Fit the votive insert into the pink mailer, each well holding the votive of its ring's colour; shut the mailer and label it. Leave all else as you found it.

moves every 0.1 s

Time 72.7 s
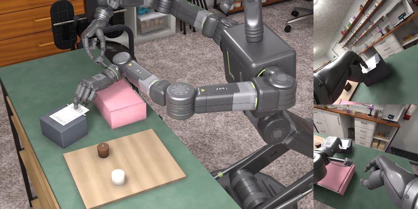C535 R444708632521588458411500455014t515527625i515567626m506544575r490540566l479539559e513686714 L434723568457577453553563556004t514466625i516438625m506457575r490460566l479461560e522703545

L492470488t501494498i501505499m500500499r500500499l500500499
L488466484t501489496i501509497m500500497r500500497l500500497
L486462483500501500500t501489496i501511497l501500497
L488459484500504500500m500500497r500500497e501477495
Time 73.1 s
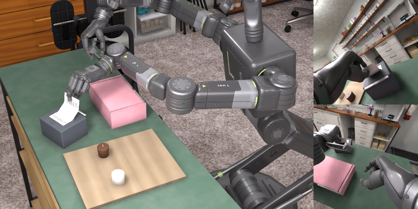C535 R444709632521588458411500455014t515527625i515567626m506544575r490540566l479539559e513686713 L429710562457578453553563556000t515458622i516446624m507457572r490460563l479461557e522697545

L491461487500510500500m500500497r500500497l501499498e504479482
L497468491500516501500t501494498m500500497l501500498e506484469
L505479500500520501500m500500497r500500497l500500498
L513490507501521500500i501505498m500500497r500500497l500500498
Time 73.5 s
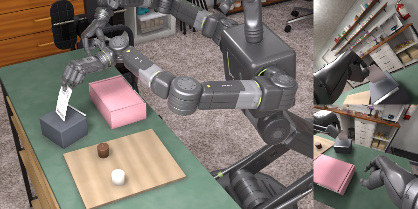C535 R444708632521588458411500455014t515527625i515567626m506544575r490540566l479539559e513687714 L428699561448577463563564544000t515458622i517446624m507457568r490460560l479460555e524690535

L517497512501522500500m500500497l500500498
L518499514500522500500m500500497r500499498l500499498
L517499514500521500500m500500497r500499498l500499498
L517499514500521500500
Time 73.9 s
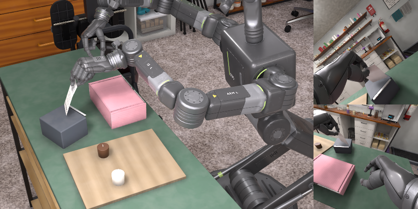C535 R444708632521588458411500455014t515527625i515567626m506544575r490540566l479539559e513687714 L434699567440577479574563524000t515458622i517446624m507456565r490459557l478459552e528692521

L517499513500521500500m500499498r500499499l500499499e512503474
L517499513501521500500l500499499e513502475
L517499513501521500500m500499499r499499499
L517499513501521500500r499499499
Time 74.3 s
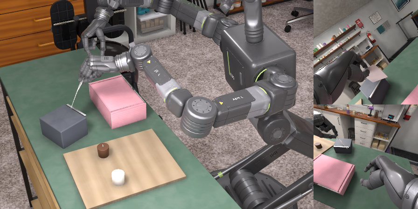C535 R444708632521588458411500455014t515527625i515567626m506544575r490540566l479539559e513686714 L440699573437577497577563503000t515458622i517446624m507455563r490458556l478458551e533694511

L517500513500521500500r499498499
L516499514500522500500
L516499514500522499500
L516499513500521499500
